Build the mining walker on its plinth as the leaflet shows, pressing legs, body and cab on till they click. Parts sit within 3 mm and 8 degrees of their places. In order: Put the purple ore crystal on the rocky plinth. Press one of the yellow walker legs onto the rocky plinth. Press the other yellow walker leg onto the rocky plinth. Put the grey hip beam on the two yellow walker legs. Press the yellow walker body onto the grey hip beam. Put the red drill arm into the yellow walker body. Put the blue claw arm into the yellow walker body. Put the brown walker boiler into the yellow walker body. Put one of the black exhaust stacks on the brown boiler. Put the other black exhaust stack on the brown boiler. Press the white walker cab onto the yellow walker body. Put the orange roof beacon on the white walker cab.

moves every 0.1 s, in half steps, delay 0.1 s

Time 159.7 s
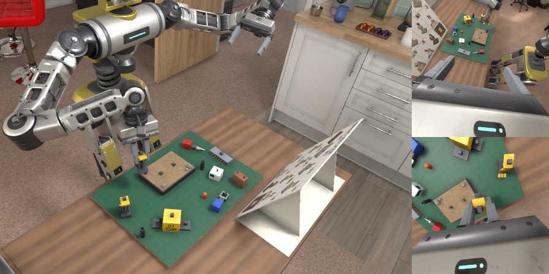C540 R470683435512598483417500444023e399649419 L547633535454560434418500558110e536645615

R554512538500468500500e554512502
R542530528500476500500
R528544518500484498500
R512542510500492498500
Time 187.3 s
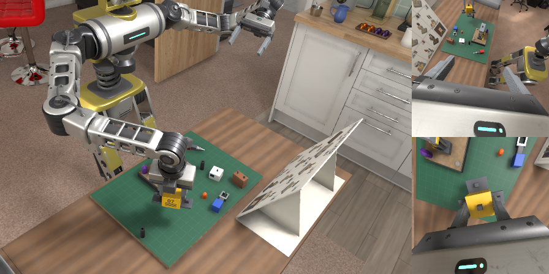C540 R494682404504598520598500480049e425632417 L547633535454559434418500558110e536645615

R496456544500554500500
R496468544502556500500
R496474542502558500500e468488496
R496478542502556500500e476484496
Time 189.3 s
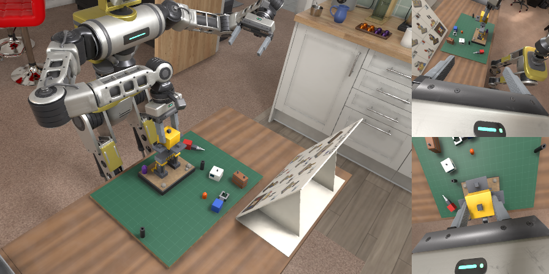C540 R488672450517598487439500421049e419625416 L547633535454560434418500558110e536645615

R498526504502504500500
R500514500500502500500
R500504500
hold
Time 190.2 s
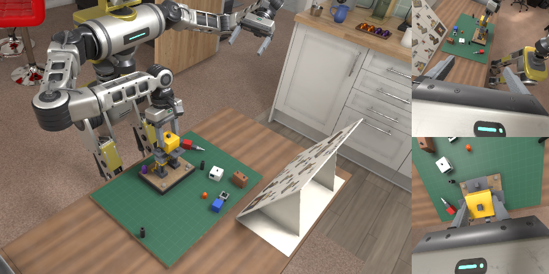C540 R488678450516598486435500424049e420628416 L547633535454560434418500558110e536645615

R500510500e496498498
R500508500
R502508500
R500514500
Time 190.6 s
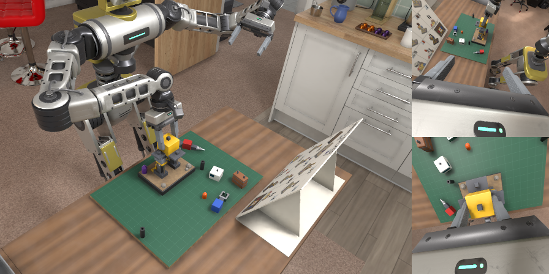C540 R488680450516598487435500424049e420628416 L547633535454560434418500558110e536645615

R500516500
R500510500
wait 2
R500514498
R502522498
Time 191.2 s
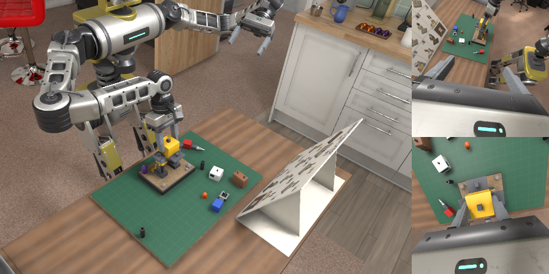C540 R488682450516598487435500424049e420629416 L547633535454560434418500558110e536645615

R502532498500502500500
R502538498
R502538498
hold
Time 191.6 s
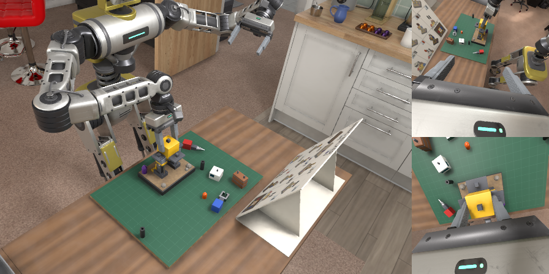C540 R488682450517598486435500424049e420630416 L547633536454559434418501558110e536645615

R502528498
R500518498
R500512500
R500508500
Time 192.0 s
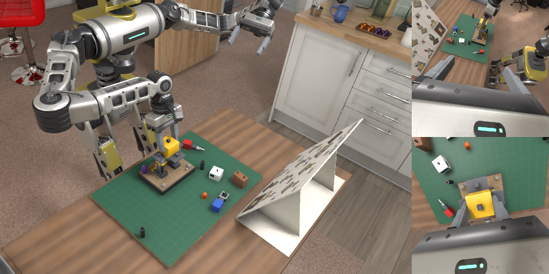C540 R488682450516598486435500424049e420630416 L547633535454560434418500558110e536645615

R500506500
hold
hold
R500508500500500500517
hold
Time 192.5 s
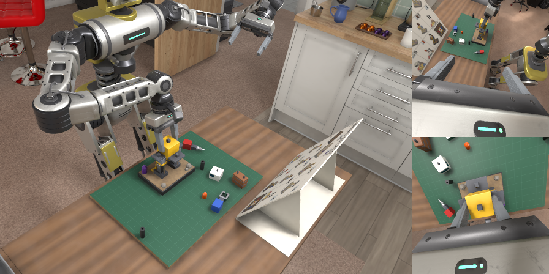C540 R488682450517598486435500424049e420630416 L547633535454560434418500558110e536645615

hold
hold
R500488500
R500468500
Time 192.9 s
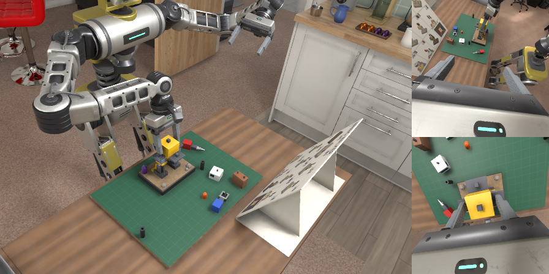C540 R488683450516598486435500424066e420630416 L547633535454560434418500558110e536645615

R506448508500510500500
R512438524498522498500
R518452538496536496500
R524482550494548496500e574480520
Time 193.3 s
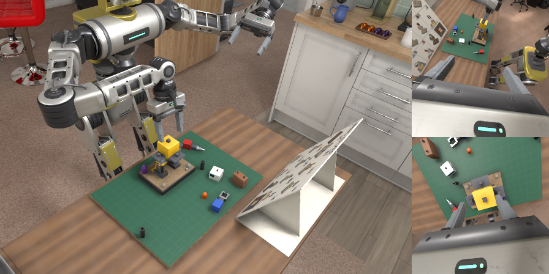C540 R490671454516597483427500432066e424626417 L547633535454560434418500558110e536645615

R526508556492554496500e590490532
R526522558492554496500e590480542
R526532558492554496500e586470548
R526534556492556498500e584480554
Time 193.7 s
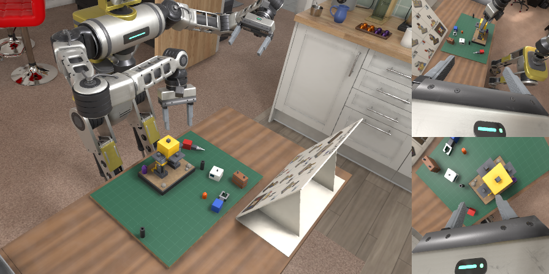C540 R495674466510596472406500466066e442622423 L547633535454560434418500558110e536645615

R524538558492556498500e582504560
R522548560492556498500e578510568
R522556554494550500500e566508566
R518562546494544500500
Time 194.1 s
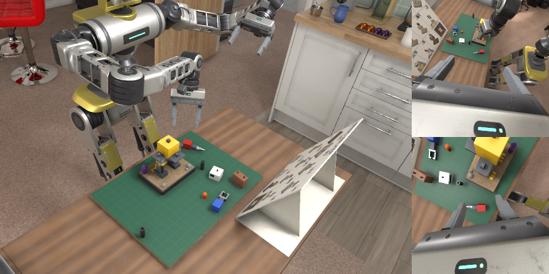C540 R500683479497594465400500507066e460620437 L547633535454560434418500558110e536645615

R512562534496532500500
R506554518498516500500
R502536506
R500518500
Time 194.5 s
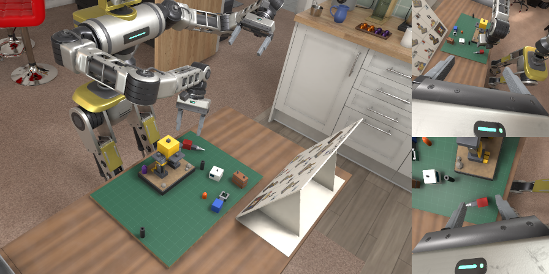C540 R502695485489592463404499526066e469627447 L547633535454560434418500558110e536645615

R500506500
hold
R500502500
hold
hold
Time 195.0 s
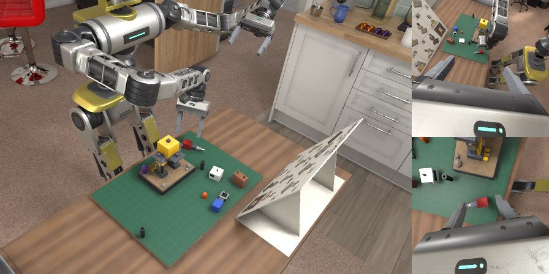C540 R503697485490593463403500526066e469628447 L547633535454560434418500558110e536645615

R500510500500498498488
R500524498
R500534498500498500500
R500538500
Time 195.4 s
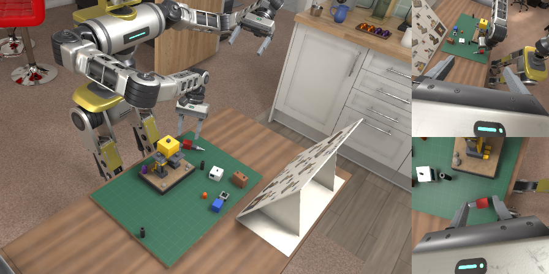C540 R503701485491593463403500525054e469629447 L547633535454560434418500558110e536645615

R500536502
R500530500
R500518500
R500508500
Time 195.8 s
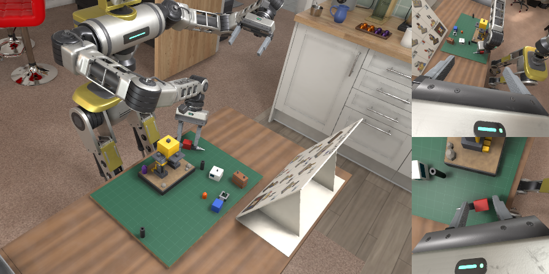C540 R502708485491593463403500525054e469634448 L547633535454560434418500558110e536645615

hold
hold
hold
R500500500500500500460
R500500500500500500460
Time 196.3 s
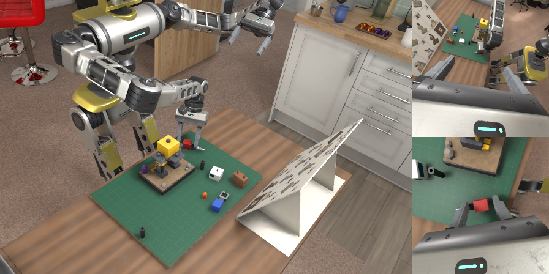C540 R502708485491593463403500525054e469634448 L547633535454560434418500558110e536645615

R500500500500500500460
R500500500500500500490
R500488500500500500490
R500466500500500500490
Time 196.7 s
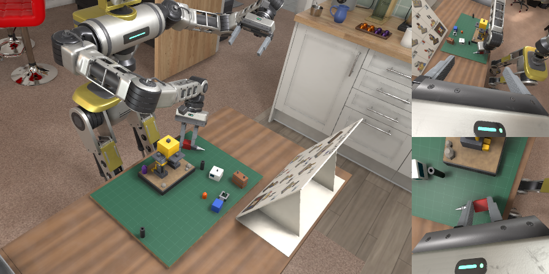C540 R502708485491593463403500525031e469634448 L547633535454560434418500558110e536645615

R500440498500496500500
R500416498500492500500
R500402492500482500500
R498402486500466502500
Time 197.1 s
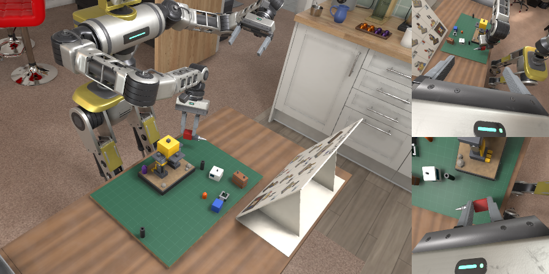C540 R503693484493593463402501520031e468627446 L547633535454559434418500558110e536645615

R498414480500454502500
R498434480500448500500
R498454480500446500500
R500464480500444500500
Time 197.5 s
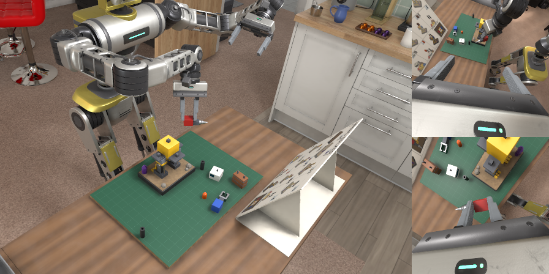C540 R502676480506593463401501484031e463615440 L547633535454559434418500558110e536645615

R500470480500444500500
R498474480500446500500
R498478480498446500500
R498480482498446500500e452486466
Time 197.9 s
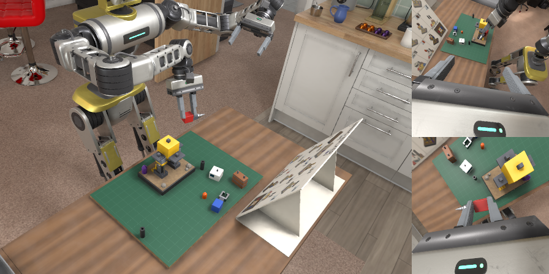C540 R502670476521593469416501445031e454611433 L547633535454559434418500558110e536645615

R498482484500444500500e450492468
R496484482500444502500e446496468
R496488482500446502500
R496488484500446500500
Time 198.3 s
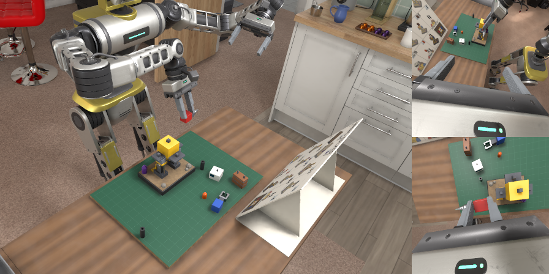C540 R501666472531593480446500416031e443609426 L547633535454560434418500558110e536645615

R496488486500444500500
R494490484500444500500
R494492484500444500500
R494492484500444500500
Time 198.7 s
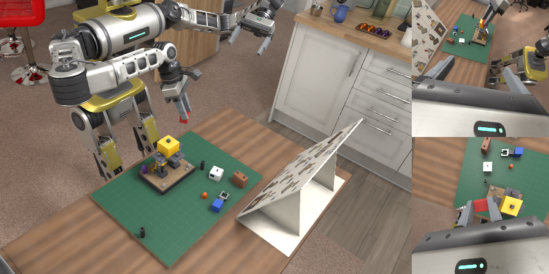C540 R500663468537593494485500401031e431612420 L547633535454559434418500558110e536645615

R494492484500444500500
R492494484500444500500
R492498484500444500500e466510492
R492500484500444500500e472508494
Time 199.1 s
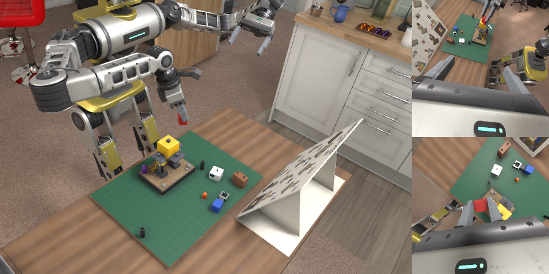C540 R499662465536593510527500404031e421615417 L547633535454559434418500558110e536645615

R492502484500446500500
R492506484500448500500
R490514486500452500500
R492524488498458500500
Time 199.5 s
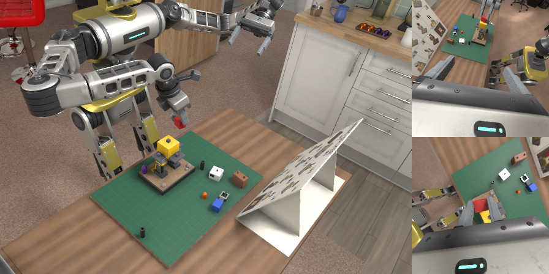C540 R497663461529593524562501422031e417618416 L547633535454559434418500558110e536645615

R494528490498470498500
R498530494500484500500
R500524498
R500514500
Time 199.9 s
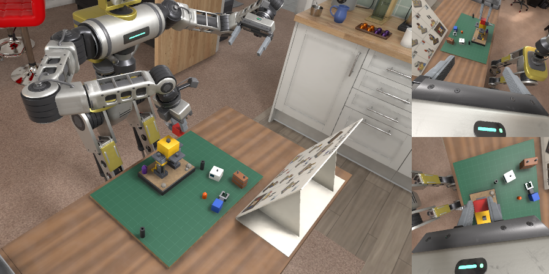C540 R496669460524593529576501435031e416622415 L547633535454560434418500558110e536645615

R500506500
R500502500
hold
hold
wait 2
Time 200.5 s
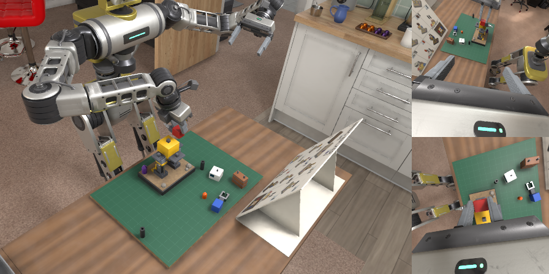C540 R496670460525593529576500435031e416623415 L547633535454560434418500558110e536645615

R498500502500498500500
hold
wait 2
R500506498
R498514498
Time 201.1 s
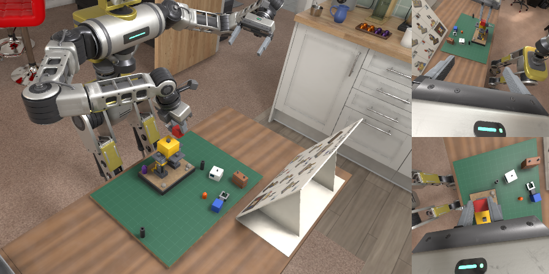C540 R496670460524593529576500435031e416623415 L547633535454560434418500558110e536645615

R498522500
R500526500
R502524500
R500516500
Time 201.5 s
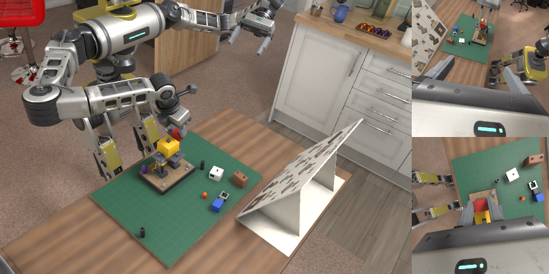C540 R495675460524593529576500435031e416625415 L547633535454560434418500558110e536645615

R500510500500502498500
R500510500
R500510500500500500500
R500510500
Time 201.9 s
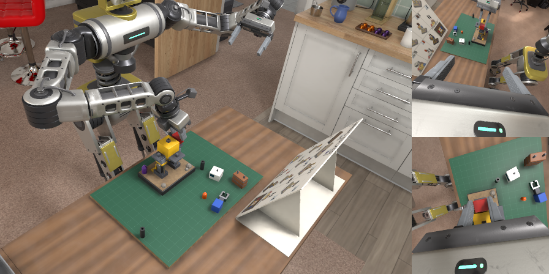C540 R495678460525592529576500435031e415626415 L547633535454560434418500558110e536645615

R500512502
R500514502
hold
R500504500
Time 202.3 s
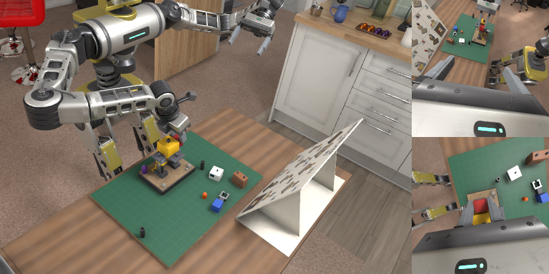C540 R495680460525592529576500435031e416627415 L547633535454560434418500558110e536645615

hold
hold
R500504500500500500523
hold
hold
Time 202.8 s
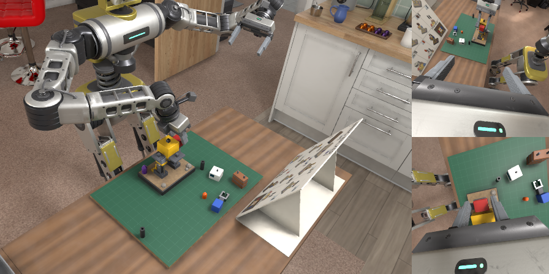C540 R495681460525593529576500435054e416627415 L547633535454560434418500558110e536645615

hold
R502488500
R502466498500502500500
R512458486502514498500e498478498
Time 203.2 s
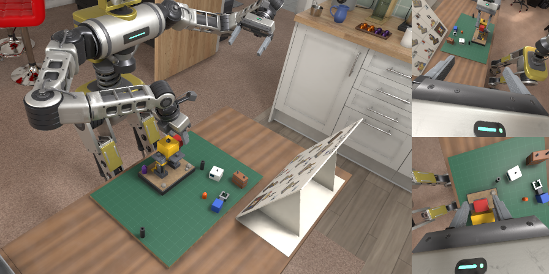C540 R496679460525592529576500435054e416627415 L547633535454560434418500558110e536645615

R528464468504530496500e496480500
R540478454504542496500
R544496448504548494500
R548506446504550492500
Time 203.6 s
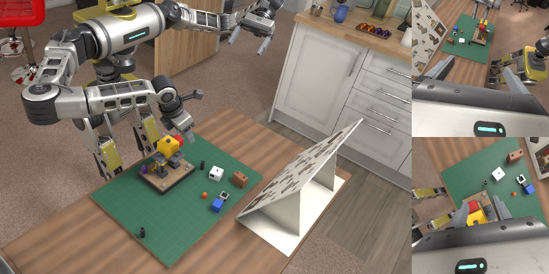C540 R502673452534591524558500418054e415623415 L547633535454560434418500558110e536645615

R546514442504552492500
R546518442502552492500
R546522442502552492500
R546524442500552492500
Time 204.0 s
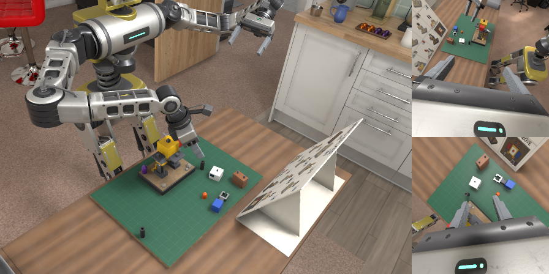C540 R512676440546588510522500402054e417625416 L547633535454560434418500558110e536645615

R546526442500552492500
R544530440500552492500e532506506
R544534440498552492500
R540540444498548492500
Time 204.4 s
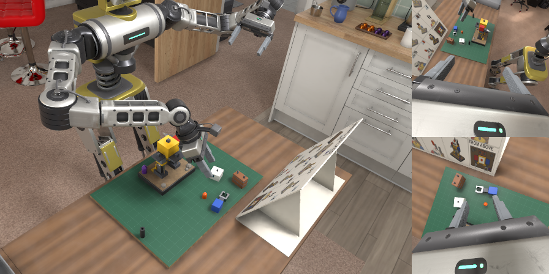C540 R522682427551586491483500402054e423627417 L547633535454560434418500558110e536645615

R534552452498542494500
R524554466498532496500
R512546484498516498500
R502532494
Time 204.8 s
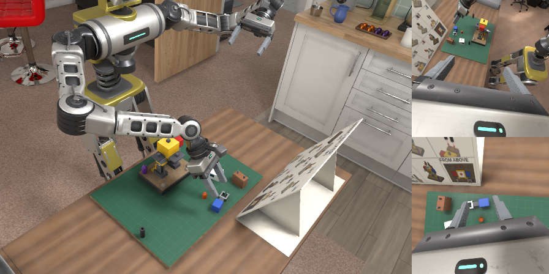C540 R529693418550583476456500410054e431632419 L547633535454560434418500558110e536645615

R500518498500502500500
hold
R500502500
hold
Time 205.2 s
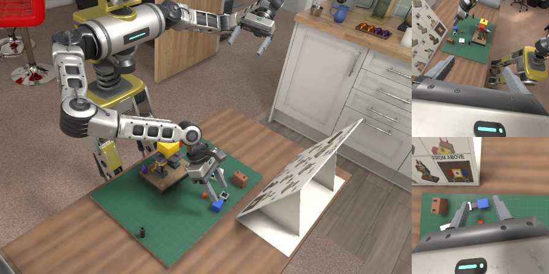C540 R529696417549583475455500411054e432635420 L547633535454560434418500558110e536645615

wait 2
R498512500500502500500
R498524500
R500536500500502500500
R500538500
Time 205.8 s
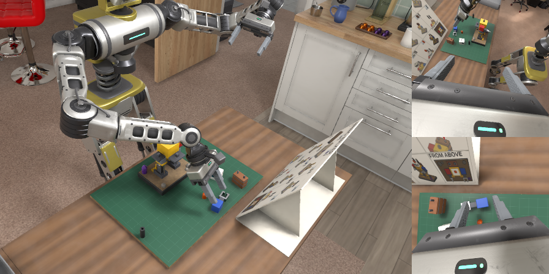C540 R529699417549583475454500411054e433636420 L547633535454560434418500558110e536645615

R500536502
R500528500
R500518500
R500508500
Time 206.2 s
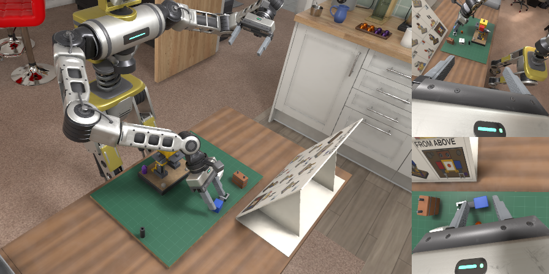C540 R529707417549583475454500411054e434640421 L547633535454560434418500558110e536645615

R500502500
hold
hold
R500500500500502500460
R500500500500502500460
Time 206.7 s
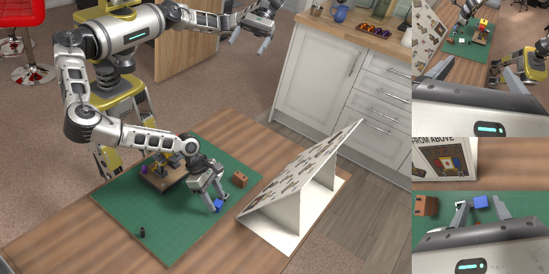C540 R529708417549583475454500411054e434641421 L547633535454560434418500558110e536645615

R500500500500500500460
R500500500500498500490
R500488500500500500490
R500464500500500500490
